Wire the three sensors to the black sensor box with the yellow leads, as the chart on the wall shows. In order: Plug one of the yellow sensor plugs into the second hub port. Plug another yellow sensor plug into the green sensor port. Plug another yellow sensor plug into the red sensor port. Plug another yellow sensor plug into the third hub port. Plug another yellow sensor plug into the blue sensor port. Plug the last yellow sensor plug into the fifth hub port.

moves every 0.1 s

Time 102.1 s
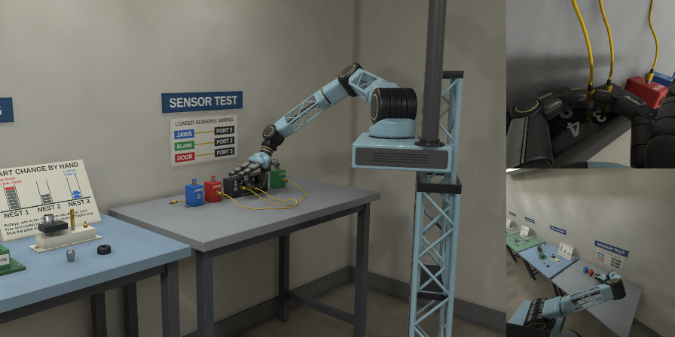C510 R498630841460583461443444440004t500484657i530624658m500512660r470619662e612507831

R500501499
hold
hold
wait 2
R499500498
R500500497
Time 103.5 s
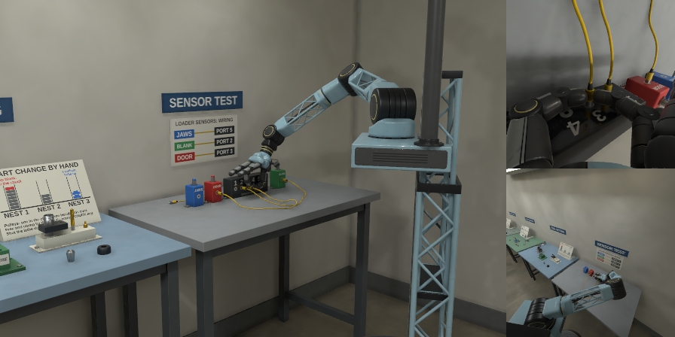C510 R498630841460583461443444440007t500483657i530624658m500513661r470618662e613506831

Rt500499500i500499501m500501500r500501500
Rt500499500i500497503m500501500
Rt500495500i500498502m500505500
Rt500490501i500501499m500510499r500502498
R500500499t500490501m500510500r500505496
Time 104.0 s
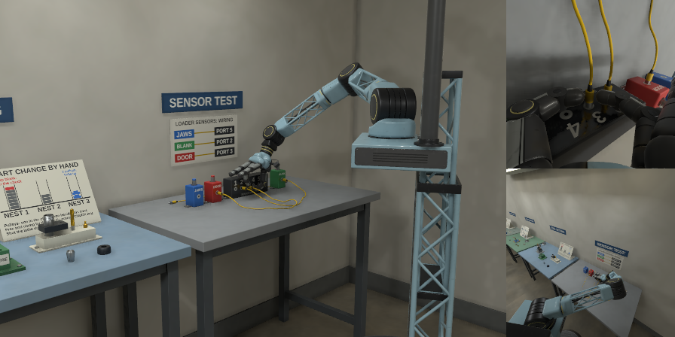C510 R498630841460583461443444440020t500476657i530623659m500520660r470619662e613506831

Rt500495501i500502498m500506500
Rt500499500m500502500r500505496
Rt500501500i500501499
R502496500501500500500
R507490501502501500500r500502498
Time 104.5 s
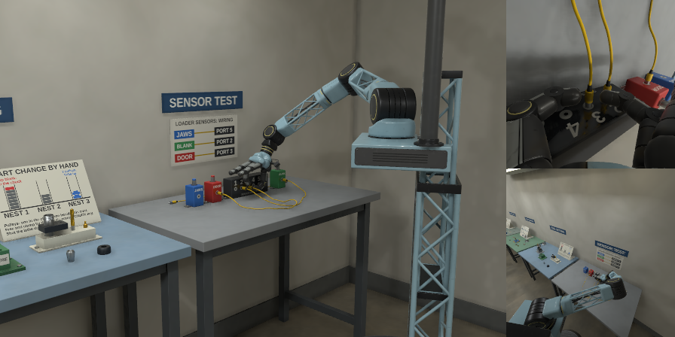C510 R499630841460583462443445439026t500474658i530624657m500524660r470623659e613505831

R512483502506503499500
R515479503510506498500
R514477503514509497500e501443483
R512478503515510497500e495442479
R511479503515510498500
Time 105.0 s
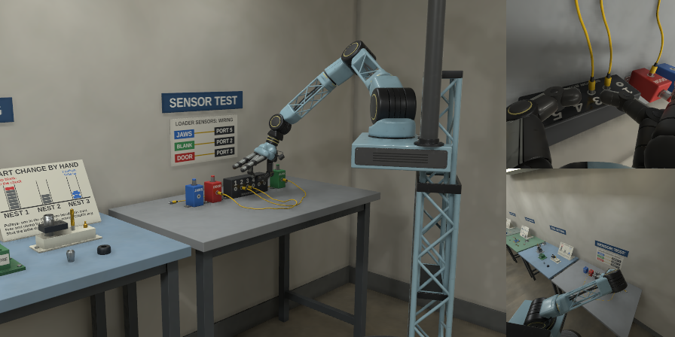C510 R505619843460590485433459438026t500474658i530625657m500524660r470623659e615483825

R511480505514510498500
R510480507514511498500
R509481509514511499500
R508483510514511500500
R508485511512511500500
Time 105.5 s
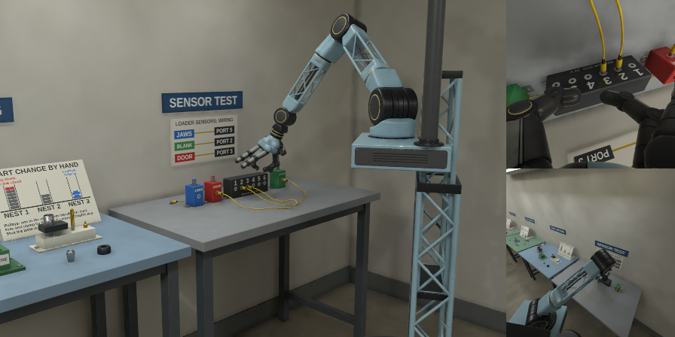C510 R510610848460591514421474444026t500474658i530625657m500524660r470623659e600456807

R507487512510510500500
R507489513509510500500
R509489515510511501500
R510488520511514503500e455485463
R513487526511517504500e459491469
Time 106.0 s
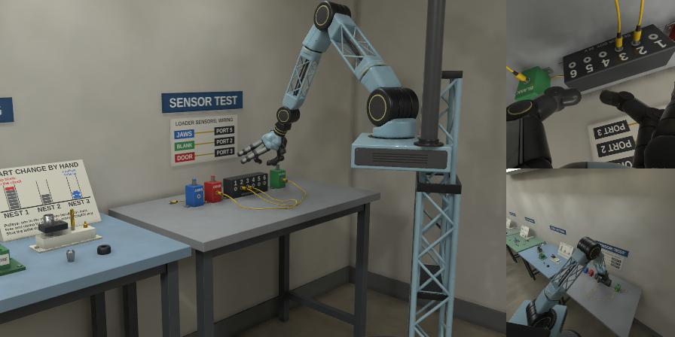C510 R515604857462585537412478458026t500474658i530625657m500524660r470623659e581444790

R518489535510520506500e469498479
R520491542508522508500e478503490
R521495545503523510500e492509504
R521497547499523511500e504510514
R523502548495523511500
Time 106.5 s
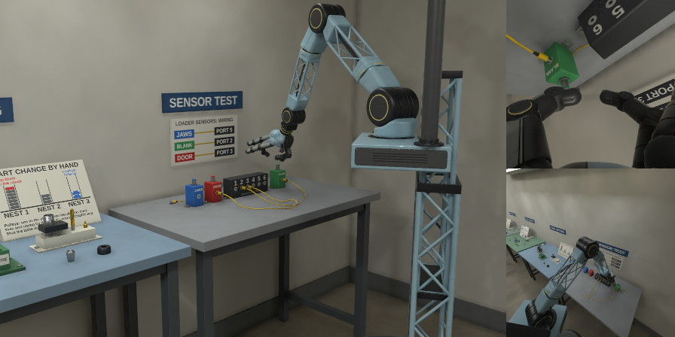C510 R525600879467577555407465493026t500474658i530625657m500524660r470623659e575446788

R522503548493522511500
R522506547490521509500
R521509546486519507500
R519514543483518505500
R518517541481518503500
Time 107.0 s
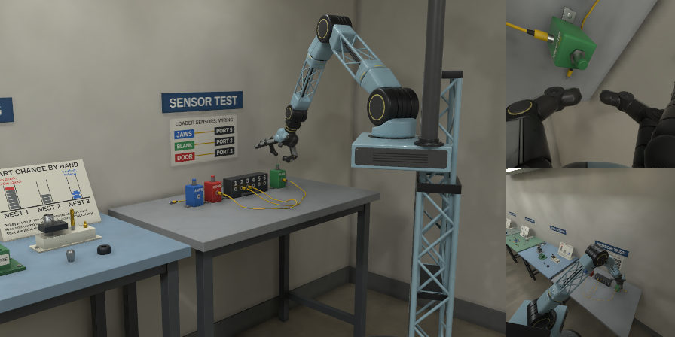C510 R536605902476585547416457535026t500474658i530625657m500524660r470623659e584455802

R514522536479516500500
R512526531478515498500
R510529524479514496500
R507531519481512494500
R504531513483510493500
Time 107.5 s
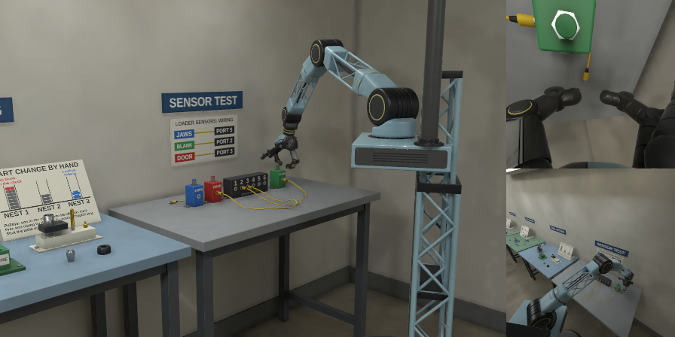C510 R542619915490598517427481566026t500474658i530625657m500524660r470623659e579478814

R502532509484509493500
R501529506487508494500
R501525503491505495500
R500517501495503497500
R500509500
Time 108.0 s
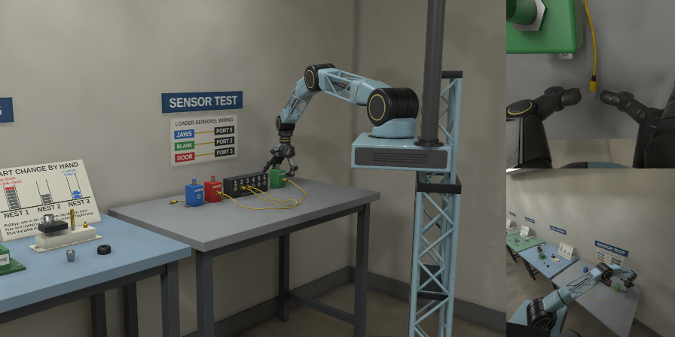C510 R542631916500600500434500575026t500474658i530625657m500524660r470623659e574504821

R500502500
hold
hold
hold
hold
R499502500
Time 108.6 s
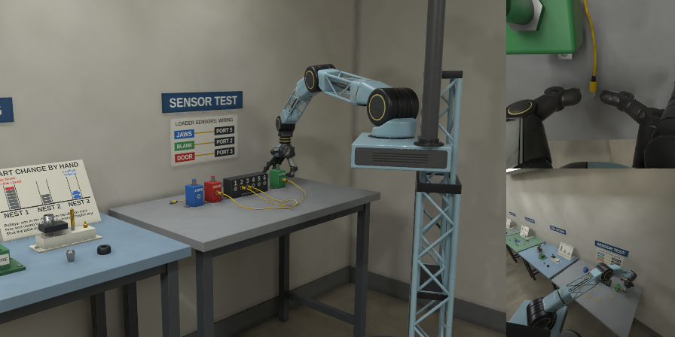C510 R542632916500600500434500575026t500474658i530625657m500524660r470623659e574504821

R498504500
R498506501
R498505501
R498506500
R498506500
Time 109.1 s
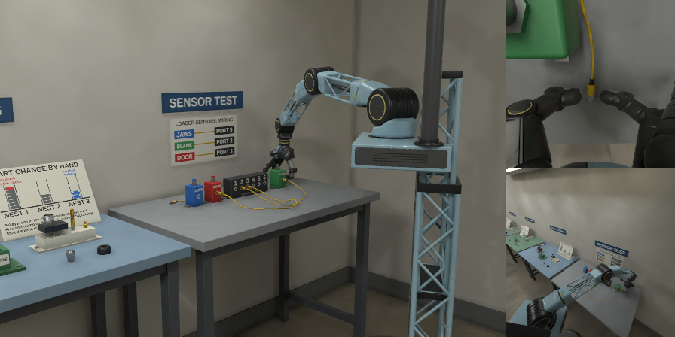C510 R541635917500600500434500575026t500474658i530625657m500524660r470623659e574507821

R498506501
R498505501
R499505500
R499505500
R500506500
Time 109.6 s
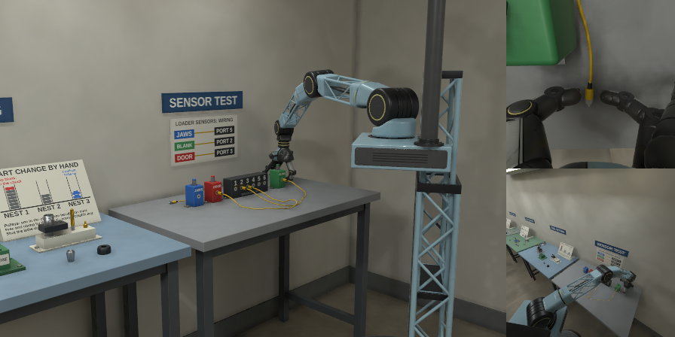C510 R540637917500600500434500575026t500474658i530625657m500524660r470623659e573510822

R500506500
R500506499
R500506500
R500506500
R500506500
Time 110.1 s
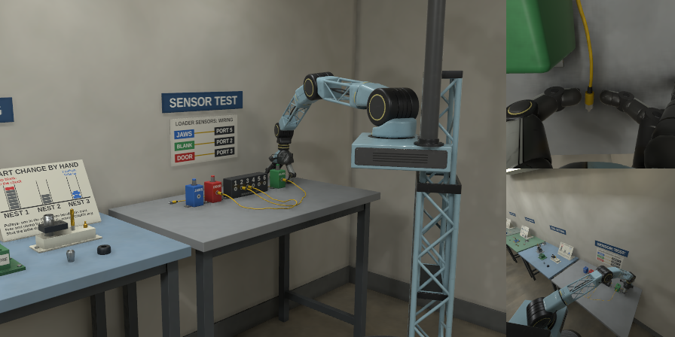C510 R541640917500600500434500575026t500474657i530625657m500524660r470623659e573513822

R500500500
hold
Rt500500501
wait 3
Rt500501501m500499500r500502498
Rt500504500m500495500
hold
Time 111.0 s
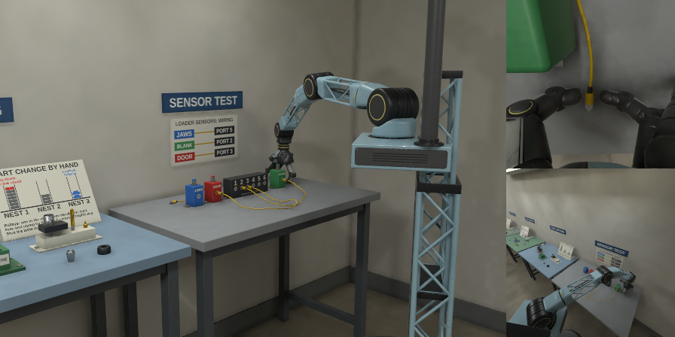C510 R541640917500600500434500575023t500476658i530625657m500522660r470622659e573513822

Rt500504500m500495500
Rt500503500m500495500
Rt500503500m500495500
Rt500503500m500495500
Rt500503500m500495500
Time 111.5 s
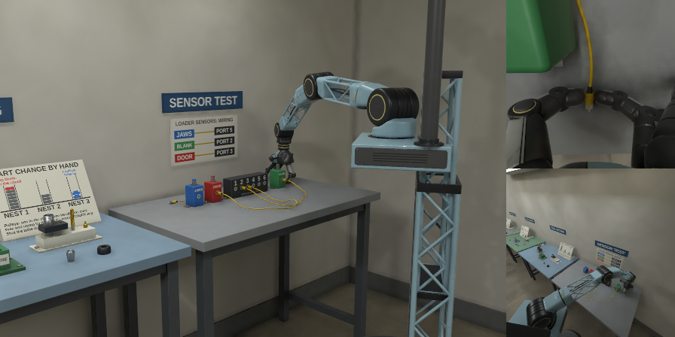C510 R541640917500600500434500575011t500480658i530625657m500515660r470622660e573513822

Rt500504500m500499500
Rt500505497i500497502m500491495r500501499
Rt500511493i500493506m500481487r500498502
Rt500516489i500492506m500472480r500494505
Ri500492506r500492506
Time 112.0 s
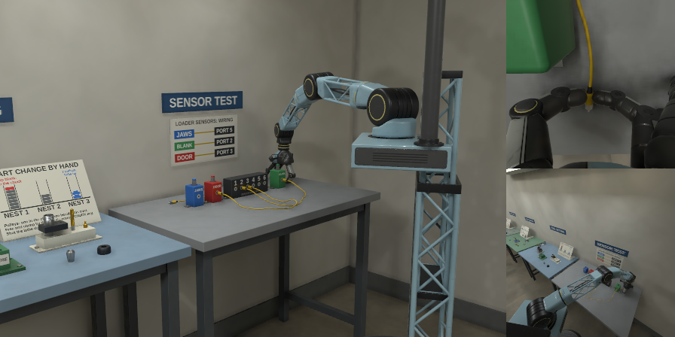C510 R541640917500600500434500575005t500483657i530619661m500511658r470620662e573513822

R500498499t500517490i500492506m500473483r500491507
R501496499i500492505r500492506
R501494499499500499500i500492505r500494504
R501491499t500517489i500492505m500473482
R500486499i500493504r500497502
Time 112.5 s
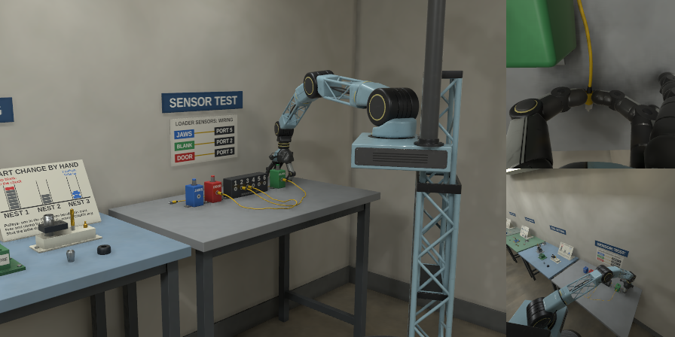C510 R541638917500600500434500575005t500483657i530607669m500511659r470609670e573510822

R500482500i500493504r500495503
R500478500i500493504
R500476500
R500483499i500494503r500497501
R500493499
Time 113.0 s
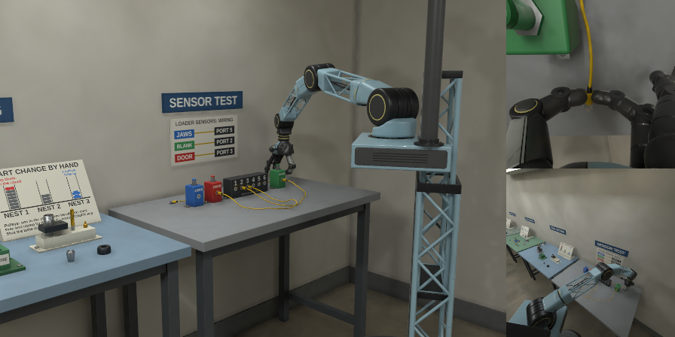C510 R541629917500600500434500575005t500483657i530599674m500511659r470604672e573503820

Rr500497502
Rr500495502
R500499500
R500498500
R499492499r500497501
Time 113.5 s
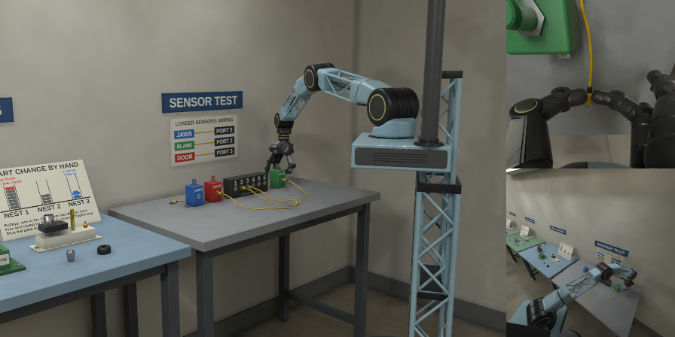C510 R541628917500600500434500575005t500483657i530595676m500511659r470597675e573503820

R498483498501500501500
R496471495505499502500
R493462492508498503500
R489455488511498505500e496439475
R486453486512497505500e496439471
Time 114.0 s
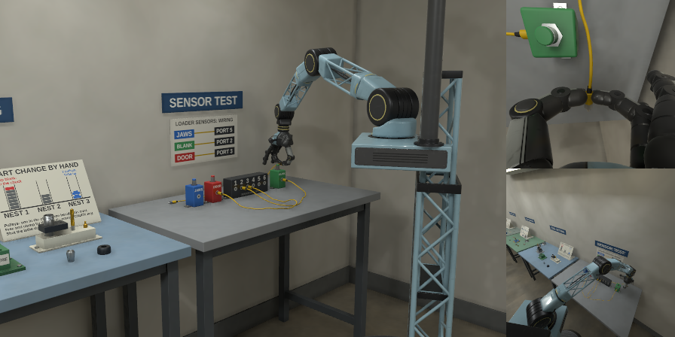C510 R538613914495599510433489573005t500483657i530595676m500511659r470595676e573484814

R484450483512497505500e499440468
R482448481512497506500e503442467
R481446480512496506500
R479445479512495506500
R479445479511496505500
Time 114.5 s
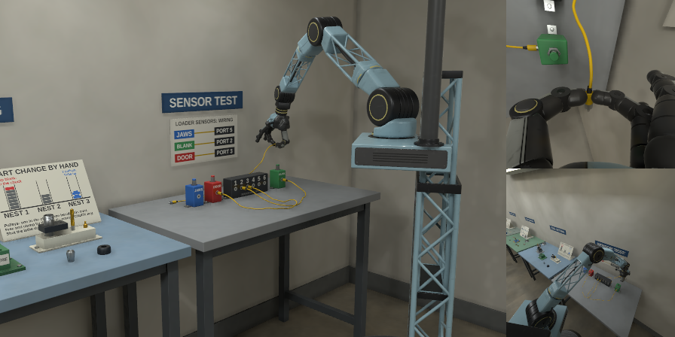C510 R528587906484594531430467564005t500483657i530595676m500511659r470595676e575454796

R480445479511496505500
R479444479510495505500
R479444480509495504500
R479444481508495503500
R478444480508495503500
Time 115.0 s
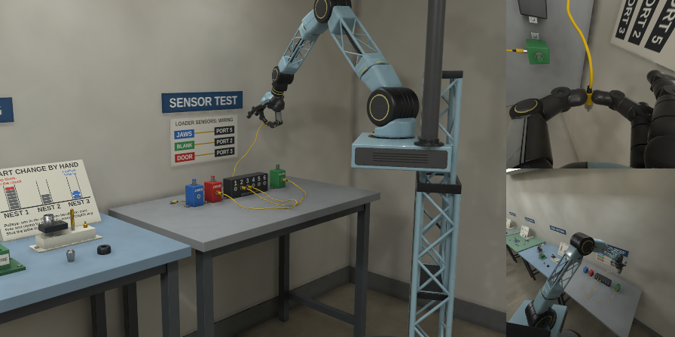C510 R517558896473585545429451550005t500483657i530595676m500511659r470595676e579435778

R478444479507494503500
R478444480506494502500
R479444481505495501500
R478444481504495501500
R478443480503494501500
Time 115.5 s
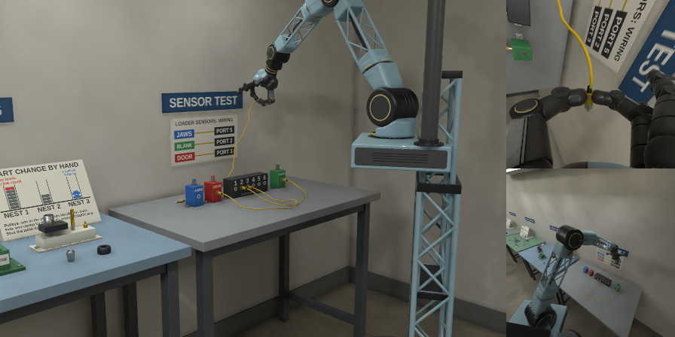C510 R506529886466579551427444538005t500483657i530595676m500511659r470595676e584423762

R479444481503494500500
R479444481502494499500
R477444480502494499500
R478443481502494500500
R479444481502494499500
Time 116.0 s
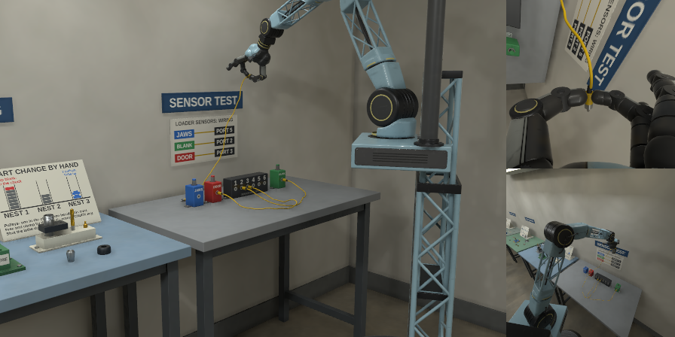C510 R496503877462577551423443528005t500483657i530595676m500511659r470595676e588417750

R478444481502493499500
R478444481502493499500
R478443481502493499500
R479443481501494499500
R478444481501494499500t500518488m500474483
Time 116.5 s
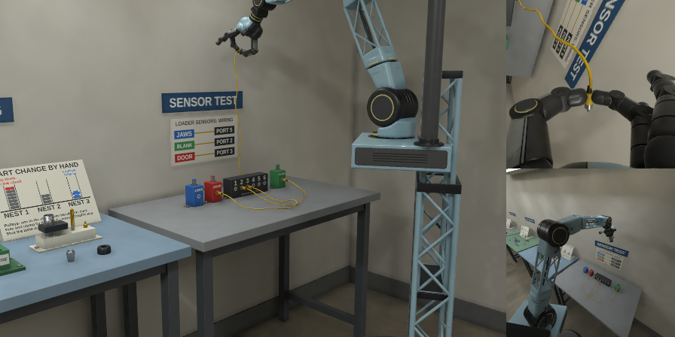C510 R484472866457576549419444516005t500483657i530595676m500511659r470595676e589414745

R478445481501493499500
R478444481502493498500
R479444480502493498500
R482448479502494499500
R488455479501494499500
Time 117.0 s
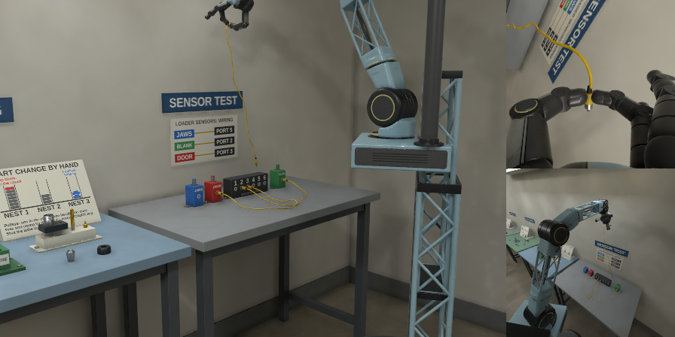C510 R473444856454576546416446505005t500483657i530595676m500511659r470595676e586416745

R496465479501495499500
R502476482501497499500
R505487486500498499500
hold
R501499499
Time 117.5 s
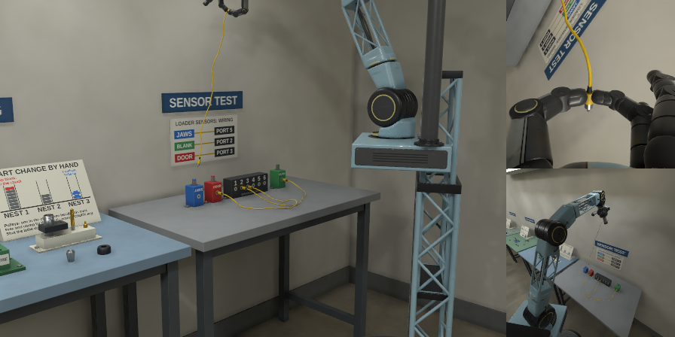C510 R473432848453576544415448500005t500483657i530595676m500511659r470595676e587414742

hold
hold
hold
hold
hold
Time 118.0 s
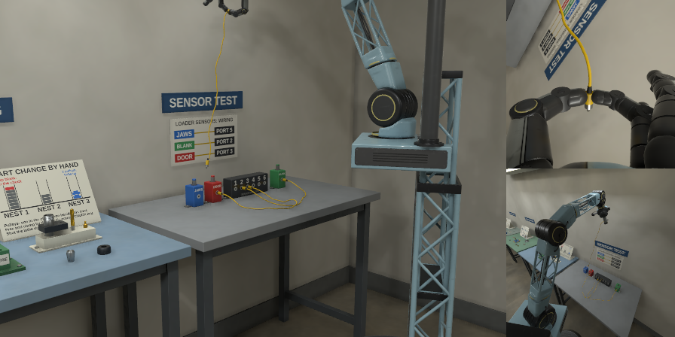C510 R473432848453577544415448500005t500483657i530595676m500511659r470595676e586415743

R505498493501499500500
R511497485502498500500
R520495476502497499500
R527496471501496497500
R534498465501495496500
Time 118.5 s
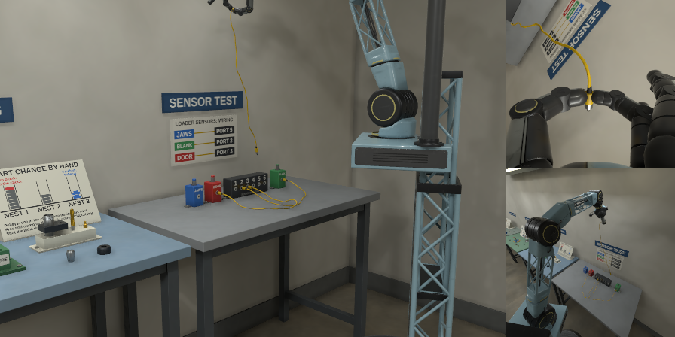C510 R480431840452576544414449495005t500483657i530595676m500511659r470595676e595410734

R539499460501495495500
R543499456501494495500
R542500455501494495500
R541507458501494494500
R538515461501494494500
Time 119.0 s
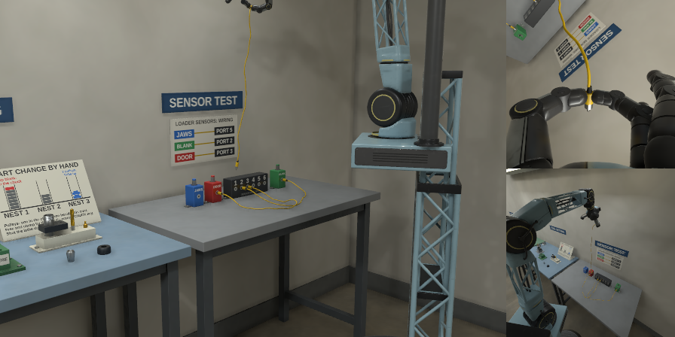C510 R500432819454578542412456484005t500483657i530595676m500511659r470595676e617404715

R529531470500494495500
R519547481501494495500
R508558492501494495500
R503560497502495496500
R500560499502495497500
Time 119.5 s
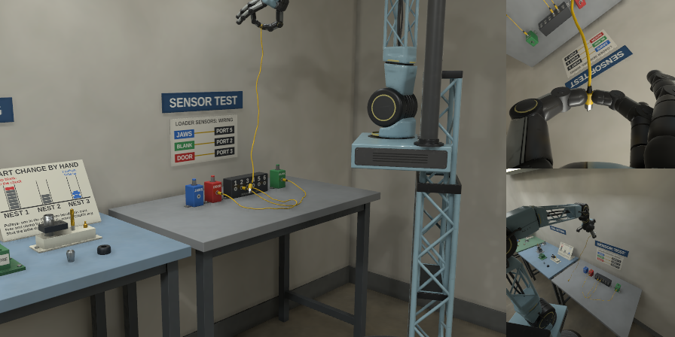C510 R509455809455580539411463474005t500483657i530595676m500511659r470595676e627404705

R499560499502494497500
R496560498502494497500
R493559496502494497500
R489558492502494498500
R485557490501494499500
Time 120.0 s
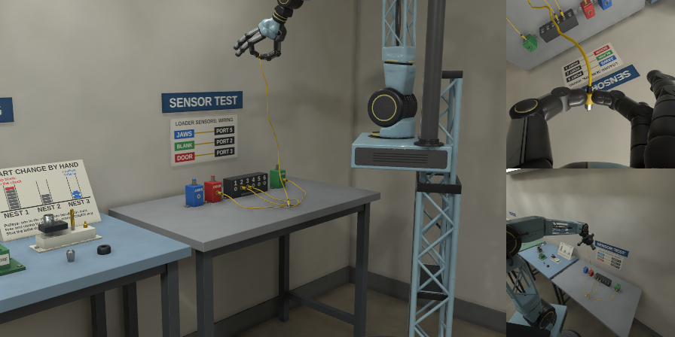C510 R506486808455581538413468463005t500483657i530595676m500511659r470595676e624404708

R483557489501494499500
R482557488501494499500
R481556487501493499500
R481555487500493500500
R481555488500494499500
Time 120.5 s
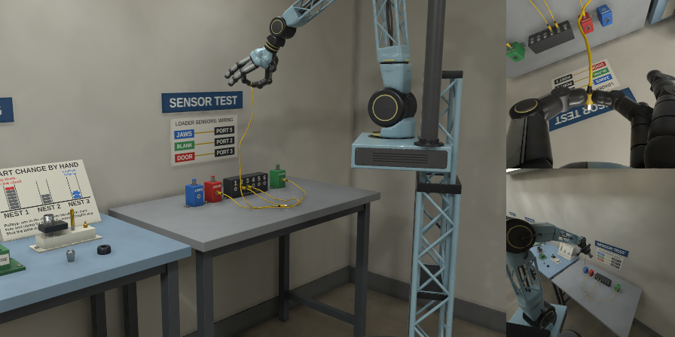C510 R497515801452581534417470453005t500483657i530595676m500511659r470595676e613405717

R481556488499494499500
R480556487499494498500
R481556488498494498500
R480555488497493498500
R481555488496493498500
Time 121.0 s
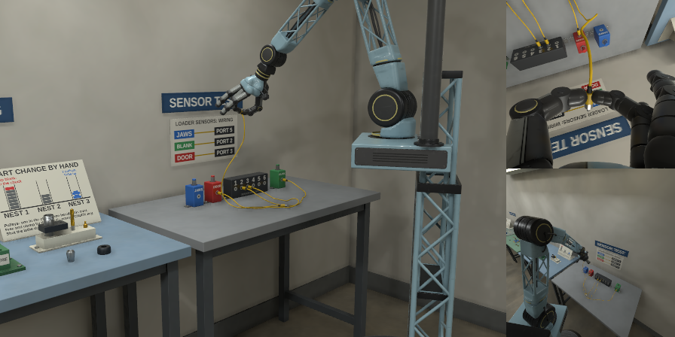C510 R487543795452584526421472445005t500483657i530595676m500511659r470595676e595409730

R481555488496494498500
R480556488496494497500
R480556488495493497500
R480555489494493497500
R481555490493494497500
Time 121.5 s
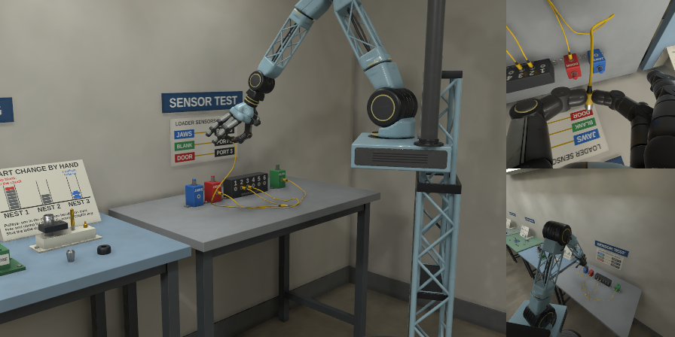C510 R477572789455588514426472439005t500483657i530595676m500511659r470595676e576421750

R480555489492494497500
R480556488492493496500
R481555489491493496500
R480555489490494495500
R480555490490494495500
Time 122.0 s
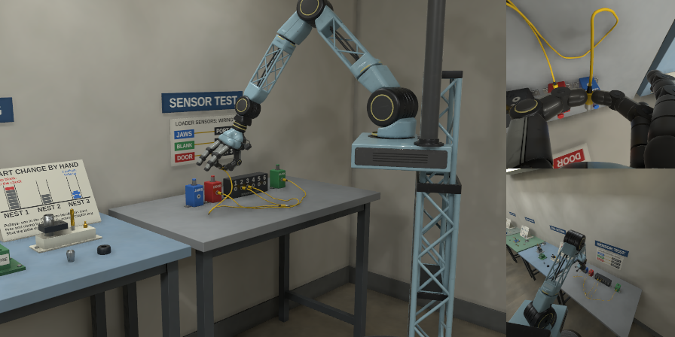C510 R468601782461592496431468435005t500483657i530595676m500511659r470595676e559442771

R479554492490494495500
R479552495490495495500e472554530
R478545501491495496500e475552525
R478537505492496497500
R482526510494497498500
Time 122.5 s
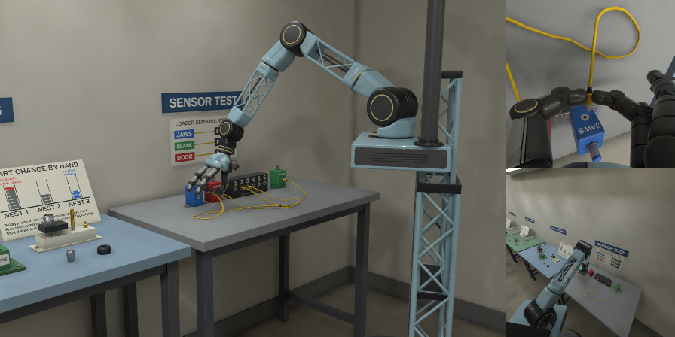C510 R457625780471593478434463435005t500483657i530595676m500511659r470595676e545468785

R486517511496498499500
R491508507
hold
hold
R501500500
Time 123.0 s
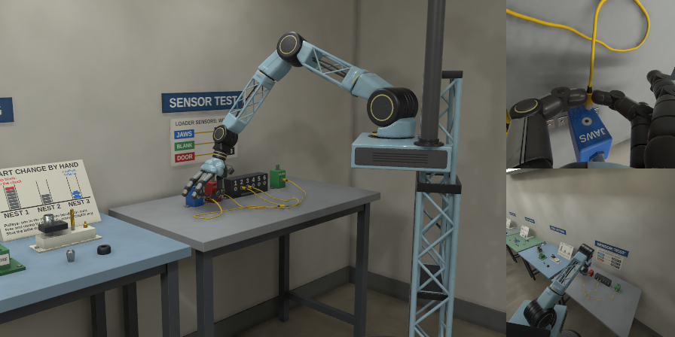C510 R453630783472592474435462435005t500483657i530595676m500511659r470595676e543476788

hold
R500500500
R499499501
R497500503500500499500
R496500505
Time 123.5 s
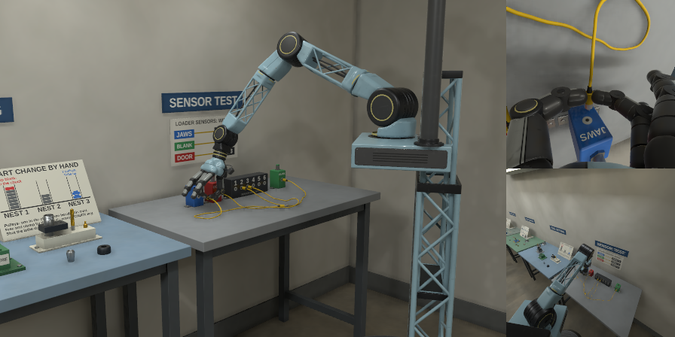C510 R452630784473593474434462435005t500483657i530595676m500511659r470595676e543476788

R495501505
R496500505500501500500
R496500504
R496500504
R496500505
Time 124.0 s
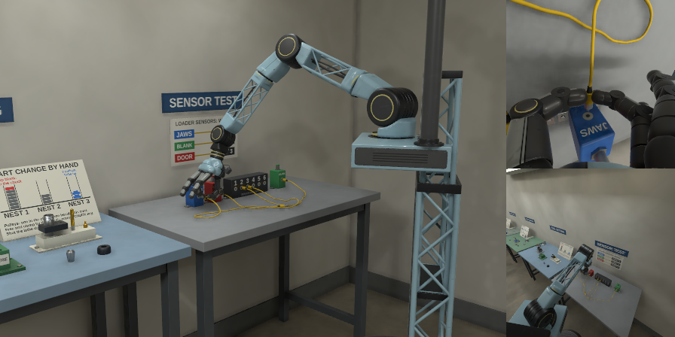C510 R450630786473593474434462435005t500483657i530595676m500511659r470595676e542478788

R496500505
R496500505
R496500504
R496500504
R496500504t500518487m500474484
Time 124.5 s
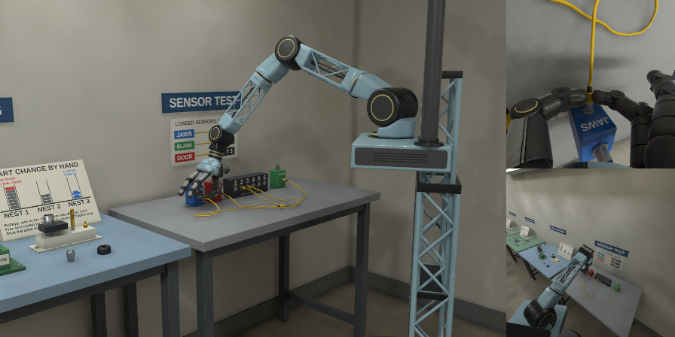C510 R448631788473593474434462435004t500484657i530595676m500511659r470595676e541479788

R495500505
R494500506
R494500507
R493500508
R492499509
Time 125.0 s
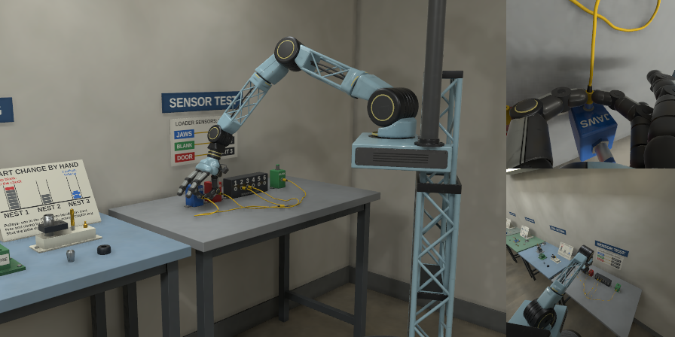C510 R447630790473593474434462435004t500484657i530595676m500511660r470595676e541481789

R492500508
R491500509t500516490m500473480
R499501501500500500500
R500501500
hold
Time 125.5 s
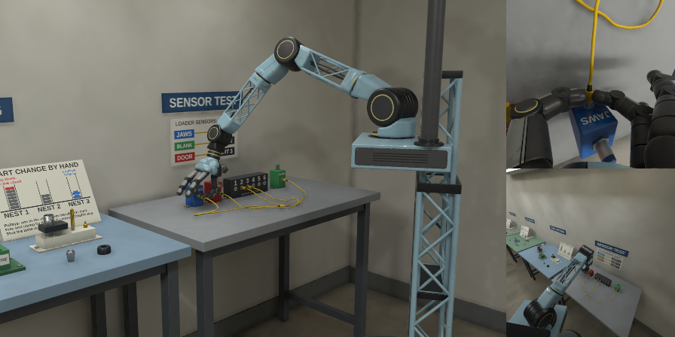C510 R446630790473593474434462435004t500484657i530595676m500511660r470595676e541480789

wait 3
R500501500
R501501499
hold
hold
Rt500509495m500485491
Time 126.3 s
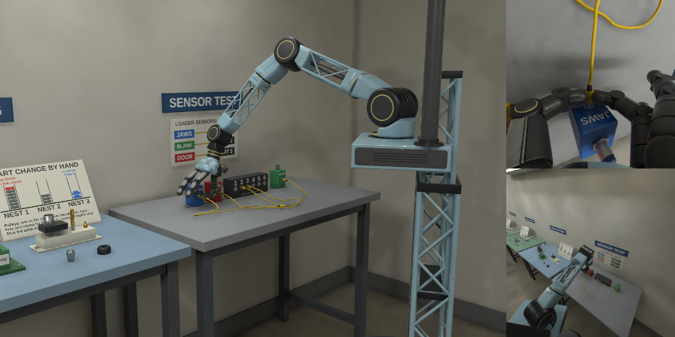C510 R446630790473593474434462435004t500483657i530595676m500511660r470595676e541480789

Rt500500499m500499500
Rt500499500m500500501
Rm500501500
Rt500499500
Rt500499500m500501500
Rt500495500i500502499m500505500r500502499
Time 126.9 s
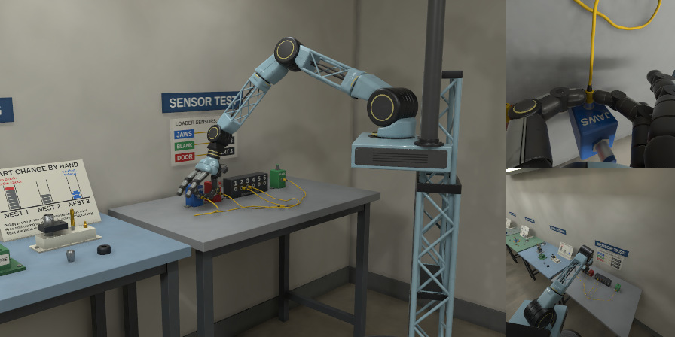C510 R447630790473593474434462435009t500481657i530595676m500513660r470595676e541480789

Rt500490501i500514492m500511500r500515492
Rt500488501i500520489m500514500r500517491
Rt500489502i500517489m500512500r500516490
Rt500495501i500513491m500506500r500515490
Rt500499500i500510492r500512491
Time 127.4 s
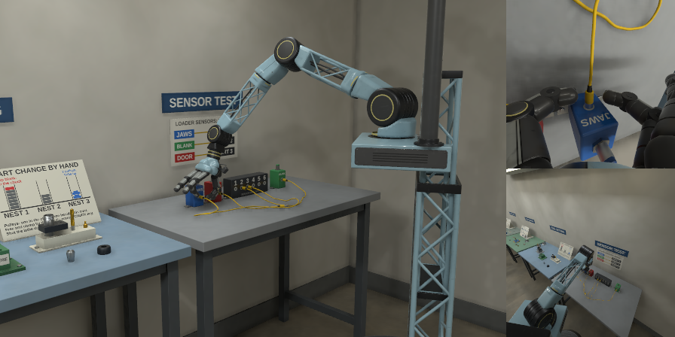C510 R447631790473593473434462435036t500469658i530618662m500528660r470619662e541481789

Rr500508493
Ri500505496r500503497
R502496500501501500500r500503497
R507490499502501500500r500503497
R513484498504504502500
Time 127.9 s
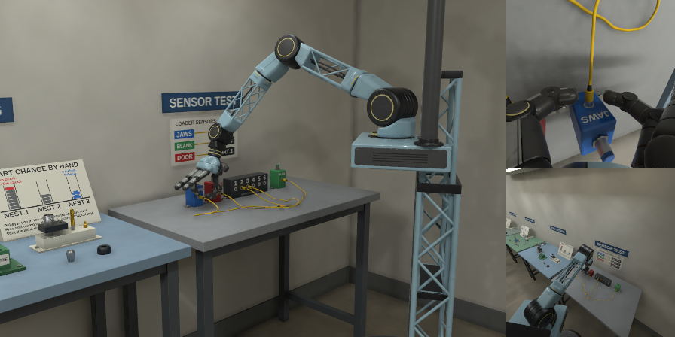C510 R448628790473593476433463435036t500469658i530625657m500528660r470619662e541478788

R518481498508508503500r500503497
R524481497512513505500r500503497
R529482495514517508500r500503497
R535486495514520510500r500503497
R538490497512522510500
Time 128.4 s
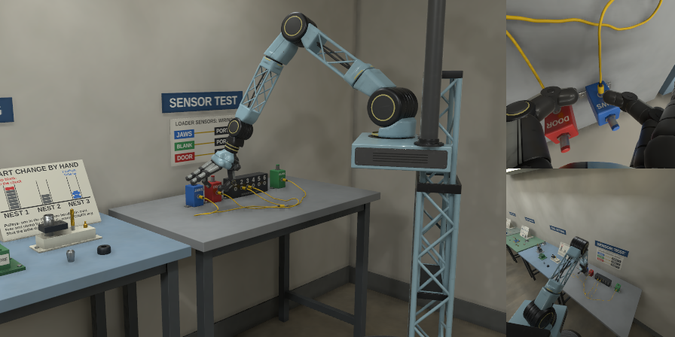C510 R462620789458591504421466448036t500470658i530625657m500528660r470616665e547458777

R540496497509523510500r500505496
R541500498506524511500r500506495
R542502498502524511500r500505496e513499513
R542503499498524510500r500505496
R541503498494524509500r500505496
